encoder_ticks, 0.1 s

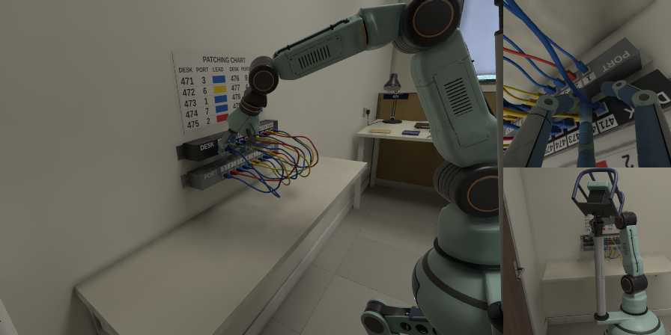R joints -25 6 93 -27 44 15, 545 166 205, 53 -3 -85, 78 40 47, 15, tips 0 -10 147, 26 15 147, -6 1 145. Torso joints 125. Base. Camera 43 728 413, 57 -75 -33, -80 -59 -6
1769,2113,3106,1738,2551,2218,15,0,-10,147,26,15,147,-6,1,145,125,0,0,2048

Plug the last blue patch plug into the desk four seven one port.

1771,2109,3112,1740,2545,2213,27,0,-8,147,26,15,147,-13,23,151,125,0,0,2048
